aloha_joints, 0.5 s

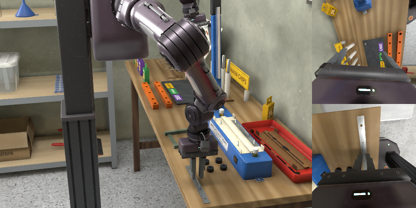R joints 69 82 -123 124 -44 -30 31, 233 -317 33, 0 0 -100, -100 0 0, 14. L joints 134 78 -131 126 -74 4 -150, 411 303 281, 19 -11 -98, -94 27 -22, 110. Torso joints 789. Base. Camera -105 -1372 726, 18 91 -38, 98 -20 -1
[2.335, 1.367, -2.294, 2.203, -1.295, 0.066, -2.616, 1.00, 1.212, 1.423, -2.142, 2.164, -0.759, -0.515, 0.537, 0.13, 0.789, 0.000, 0.000, 0.000]

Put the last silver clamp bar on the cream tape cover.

[2.335, 1.368, -2.294, 2.203, -1.296, 0.066, -2.616, 1.00, 1.175, 1.390, -2.155, 2.117, -0.691, -0.507, 0.509, 0.13, 0.789, 0.000, 0.000, 0.000]
